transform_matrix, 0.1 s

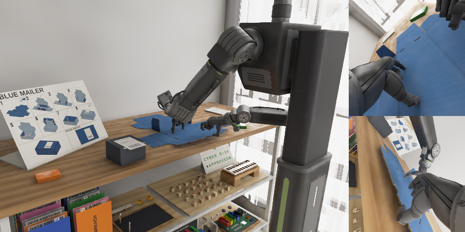R 382 -21 22, 47 8 -88, 66 64 41, 30, tips 13 9 91, 13 68 91, 5 37 62, -8 34 55, -18 33 50. L 533 42 12, 0 1 -100, -28 96 1, 52, tips 11 3 103, 12 -86 103, 5 -37 63, -8 -34 55, -17 -33 50. Base. Camera -535 965 487, 74 -62 -27, -64 -77 2
right matrix: -0.589 0.655 0.473 0.382 0.769 0.635 0.077 -0.021 -0.250 0.409 -0.877 0.022; gripper: 0.030; thumb: 0.013 0.009 0.091; index: 0.013 0.068 0.091; middle: 0.005 0.037 0.062; ring: -0.008 0.034 0.055; little: -0.018 0.033 0.050
left matrix: -0.961 -0.276 0.002 0.533 -0.276 0.961 0.014 0.042 -0.006 0.013 -1.000 0.012; gripper: 0.052; thumb: 0.011 0.003 0.103; index: 0.012 -0.086 0.103; middle: 0.005 -0.037 0.063; ring: -0.008 -0.034 0.055; little: -0.017 -0.033 0.050
base: 0.000 0.000 0.000

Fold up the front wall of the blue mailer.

right matrix: -0.587 0.651 0.481 0.397 0.769 0.635 0.080 -0.020 -0.254 0.417 -0.873 0.041; gripper: 0.015; thumb: 0.010 0.013 0.090; index: 0.013 0.067 0.091; ring: -0.008 0.034 0.056
left matrix: -0.961 -0.276 -0.002 0.531 -0.276 0.961 0.001 0.043 0.002 0.002 -1.000 0.002; gripper: 0.036; thumb: 0.014 -0.001 0.104; index: 0.013 -0.079 0.105; middle: 0.005 -0.037 0.062; ring: -0.008 -0.034 0.056; little: -0.018 -0.033 0.050
